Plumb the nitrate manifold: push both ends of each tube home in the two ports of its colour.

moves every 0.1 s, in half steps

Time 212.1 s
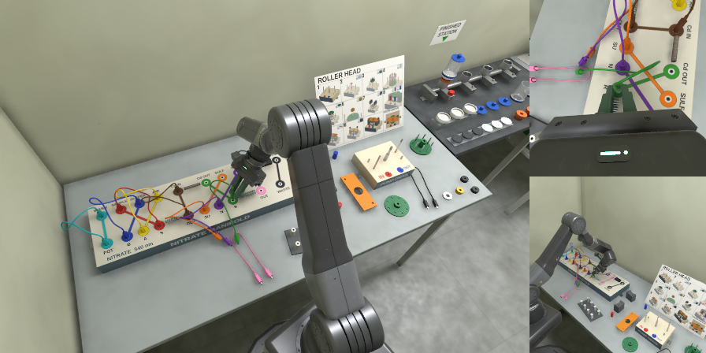C552 R485732403455581462436501577014e522613364

hold
hold
hold
R501498496
R501496496
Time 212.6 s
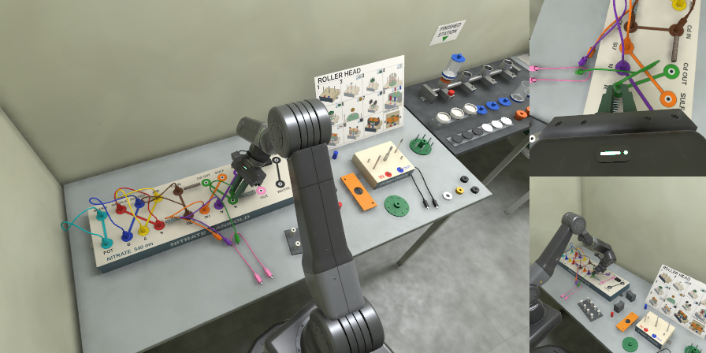C552 R485732403455581462436501577014e522613364

hold
hold
hold
R498504499
R498512499
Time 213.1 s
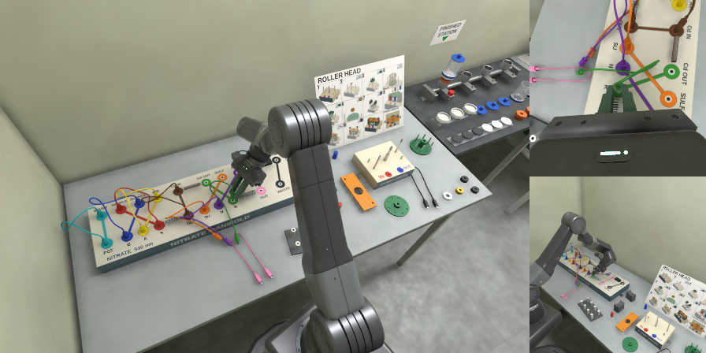C552 R485732403455581462436501577014e522613364

R499518497
R499522497
R499524497
R499532497
R499540497
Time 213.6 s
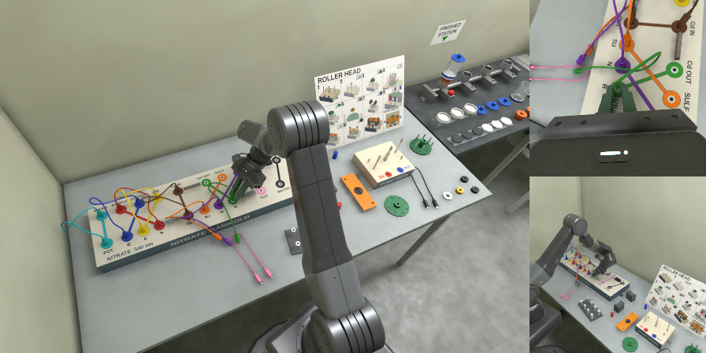C552 R485735403454580461436500577014e521616367

R499542497
R499538497
R499534497
R499512497
R499494497
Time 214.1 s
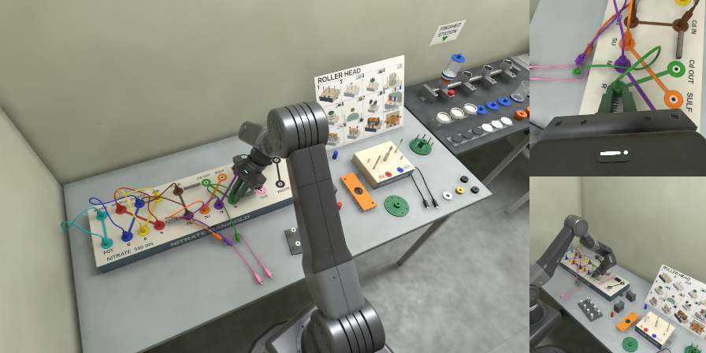C552 R485737403453579461436500577014e521617368

R499488497
hold
hold
hold
hold
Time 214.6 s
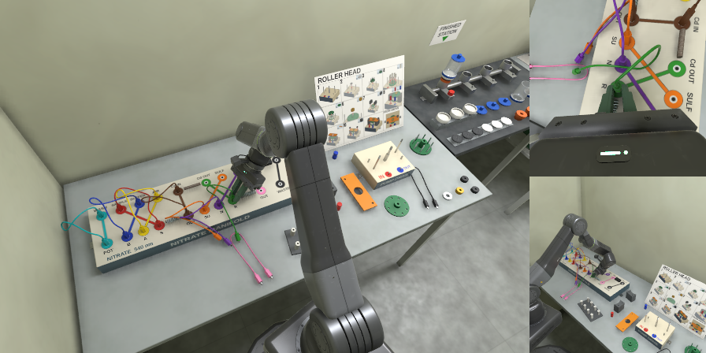C552 R485737403456581462436501577014e521616366

hold
R501494498
R501496498499500504510
R501498498
hold
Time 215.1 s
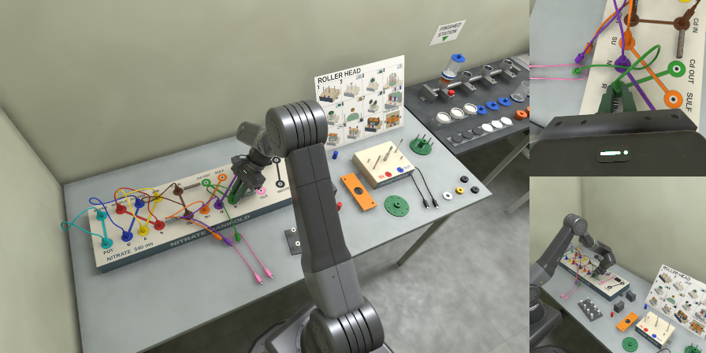C552 R485737403455581462436500577018e521616366

hold
R503496499
R512474507501502498500
R524450514499504497500
R525442508497514492500
